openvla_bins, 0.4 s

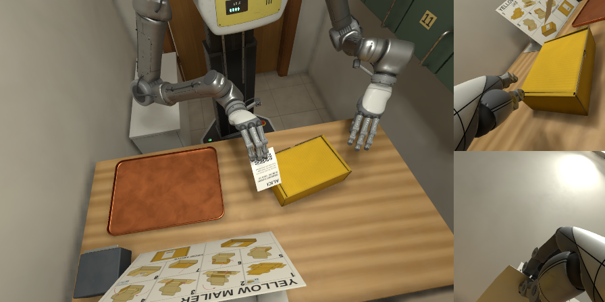R 95 11 621, 29 96 2, 11 -2 -99, 0, tips 18 46 133, 25 58 135, 7 60 134, -11 53 131. L 438 -85 761, 5 58 81, 41 -75 51, 40, tips 30 -104 101, 29 -155 104, 5 -166 110, -19 -156 105. Base. Camera 751, -7 -52 -85

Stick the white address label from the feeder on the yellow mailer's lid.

199 106 137 128 125 122 0 127 128 128 128 128 128 128 128 128 128 128 128 130 130 134 133 138 143 98 128 128 128 128 128 128 128 128 128 128 128 128 128 128 128
